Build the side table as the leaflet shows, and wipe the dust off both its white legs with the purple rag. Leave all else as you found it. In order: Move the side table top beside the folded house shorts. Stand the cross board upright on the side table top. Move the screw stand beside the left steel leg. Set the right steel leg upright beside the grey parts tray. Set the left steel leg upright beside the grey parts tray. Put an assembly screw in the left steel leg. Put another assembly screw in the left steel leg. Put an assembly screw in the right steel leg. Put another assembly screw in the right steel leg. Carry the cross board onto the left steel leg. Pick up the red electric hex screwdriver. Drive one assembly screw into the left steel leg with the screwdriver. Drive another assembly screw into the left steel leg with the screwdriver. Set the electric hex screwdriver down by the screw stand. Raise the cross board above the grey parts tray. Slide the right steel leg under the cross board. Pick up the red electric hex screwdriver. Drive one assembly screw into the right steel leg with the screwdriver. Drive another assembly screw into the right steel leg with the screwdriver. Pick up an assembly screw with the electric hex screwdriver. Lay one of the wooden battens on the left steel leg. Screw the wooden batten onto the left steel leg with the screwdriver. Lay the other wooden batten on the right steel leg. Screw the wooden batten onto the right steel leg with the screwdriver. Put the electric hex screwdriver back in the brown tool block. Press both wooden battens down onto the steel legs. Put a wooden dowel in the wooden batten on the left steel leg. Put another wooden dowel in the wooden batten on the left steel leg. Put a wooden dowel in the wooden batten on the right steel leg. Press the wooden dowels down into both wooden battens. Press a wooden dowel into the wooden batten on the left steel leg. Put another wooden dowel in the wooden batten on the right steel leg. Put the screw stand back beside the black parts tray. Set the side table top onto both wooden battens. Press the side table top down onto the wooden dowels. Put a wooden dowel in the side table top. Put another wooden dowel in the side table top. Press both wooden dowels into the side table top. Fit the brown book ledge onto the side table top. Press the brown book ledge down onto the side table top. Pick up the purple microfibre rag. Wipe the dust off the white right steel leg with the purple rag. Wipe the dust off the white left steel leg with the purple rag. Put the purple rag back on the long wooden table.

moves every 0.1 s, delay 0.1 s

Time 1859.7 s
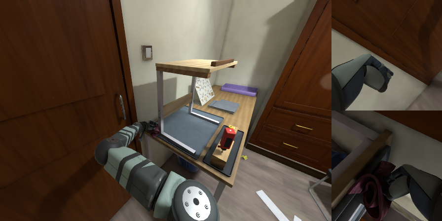C528 R485628422584546529464506593002t515523603i518537604m503537605r489539602e454576318 L361609217485598514568521429000t518463568i515463603m505464562r491466556e432534149 E431529

R503488498
R503502498
R503515499499501502500
R503520499498501503500
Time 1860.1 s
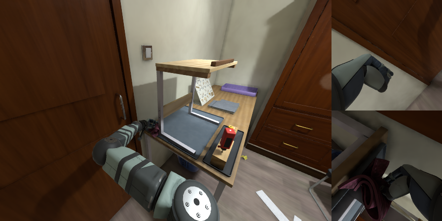C528 R484627422584545530464505593002t515523603i518537604m503537605r489539602e453576318 L361609217485598514568521429000t518463568i515463603m505464562r491466556e432534149 E431529

R503510499499500501500
R503495499500500499500
R503479499502500498500
R503466499503501496500
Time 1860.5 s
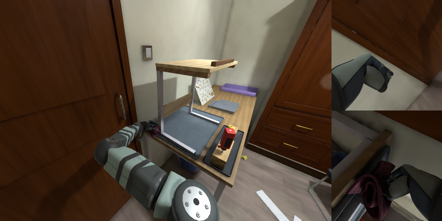C528 R485627422584545529464505593002t515523603i518537604m503537605r489539602e454576318 L361609217485598514568520429000t518463568i515463603m505464562r491466556e432534149 E431529

R503459499504501495500
R503457499504501495500
R503457499504501495500
R503460499504501496500
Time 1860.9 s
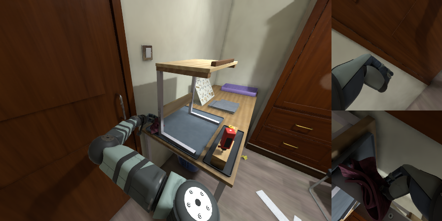C528 R485610422587538531466503594002t515523603i518537604m503537605r489539602e453570315 L361609217485598514568520429000t518463568i515463603m505464562r491466556e432534149 E431529

R503474499
R503490499501500499500
R503497499
hold
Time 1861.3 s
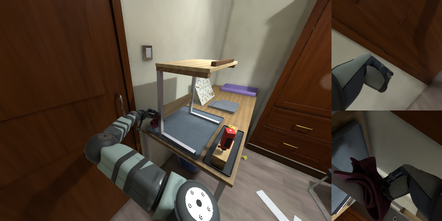C528 R485603422588535532466501594002t515523603i518537604m503537605r489539602e453568314 L361609217485598514568521429000t518463568i515463603m505464562r491466556e432534149 E431529

hold
hold
hold
R503482499502501498500
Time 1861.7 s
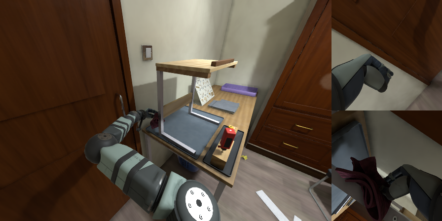C528 R485603422588535532466501594002t515523603i518537604m503537605r489539602e453568314 L361609217485598514568520429000t518463568i515463603m505464562r491466556e432534149 E431529

R503465499504501496500
R503457499504501495500
R503457499504501495500
R503457499504500496500e500494496
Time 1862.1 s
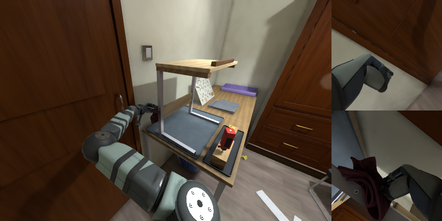C528 R485588423590528533467498594002t515523603i518537604m503537605r489539602e453563312 L361609217485598514568521429000t518463568i515463603m505464562r491466556e432534149 E431529

R503457499504500496500e501493497
R503457498503500496500e502491498
R503456498503500497500e504488500
R503456499503501497500
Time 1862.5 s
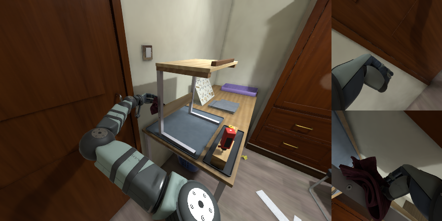C528 R485570423591522534466496594002t515523603i518537604m503537605r489539602e454559311 L361608217485598514568521429000t518463568i515463603m505464562r491466556e432534149 E431529

R504456499503501497500
R504457499503500497500
R504457499503500497500
R503456498503500497500
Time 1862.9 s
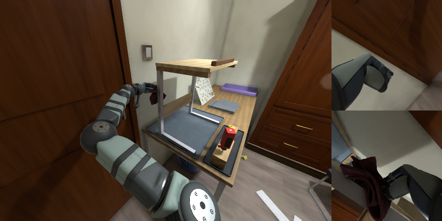C528 R486552423592517535466494594002t514523603i518537604m503537605r489539602e457553311 L361608217485598514568521429000t518463568i515463603m505464562r491466556e433534149 E431529

R503457498503500496500
R504458498503500497500
R504460499502500497500
R504470498502500498500
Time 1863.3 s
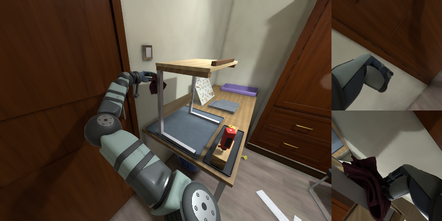C528 R486534423593511536465493593002t514523603i518537604m503537605r489539602e461548313 L361608217485598514568521429000t518463568i515463603m505464562r491466556e433534149 E431529

R504484498
R503499498
R502509498500501500500
R502511498499501501500
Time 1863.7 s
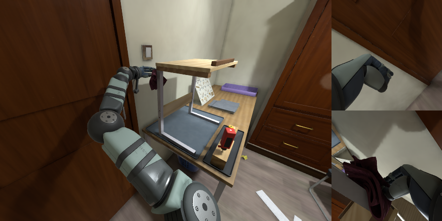C528 R486532423593510536465492593002t514523603i518537604m503537605r489539602e462547314 L361608217485598514568521429000t518463568i515463603m505464562r491466556e432534149 E431529

R503507498
R504496498501500500500
R503487498
R503481498501500499500
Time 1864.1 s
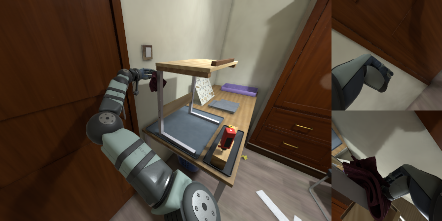C528 R486533423593511535465492593002t514523603i518537604m503537605r489539602e461547314 L361608217485598514568520429000t518463568i515463603m505464562r491466556e433534149 E431529

R504481498501500499500
R503486498
R503491498
hold
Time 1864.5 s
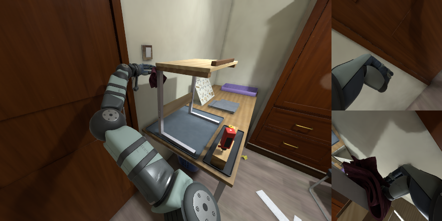C528 R486528423593510536465492593002t514523603i518537604m503537605r489539602e463546315 L361608217485598514568521429000t518463568i515463603m505464562r491466556e432534149 E431529

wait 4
R503499498
R503502498
R503507498
R503513498500501501500
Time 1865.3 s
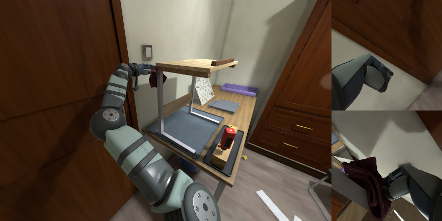C528 R486529423593509536465492593002t514523603i518537604m503537605r489539602e462546314 L361608217485598514568521429000t518463568i515463603m505464562r491466556e432534149 E431529

R503517498499501501500
R503517498499500501500
R503511498
R503503498500500501500
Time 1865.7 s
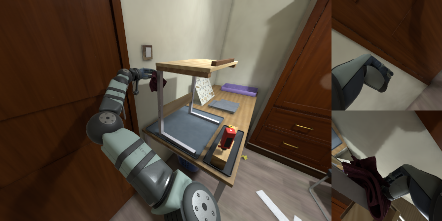C528 R486535423593511535465493594002t514523603i518537604m503537605r489539602e461548313 L361608217485598514568520429000t518463568i515463603m505464562r491466556e432534149 E431529

R503493499
R504485499501501500500
R504482498502501499500
R503485498501500499500
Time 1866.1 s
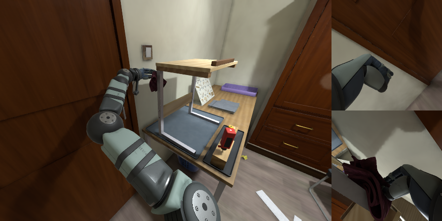C528 R486533423593511535466492594002t514523603i518537604m503537605r489539602e462547314 L361608217485598514568520429000t518463568i515463603m505464562r491466556e432534149 E431529

R502495498
R503506497
R503513498500500501500
R502515499499500502500
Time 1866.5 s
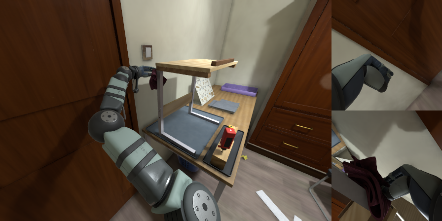C528 R486533423593510536465492593002t514523603i518537604m503537605r489539602e461548313 L361608217485598514568521429000t518463568i515463603m505464562r491466556e432534149 E431529

R503509498
R503501498
R503491498501501499500
R504484499
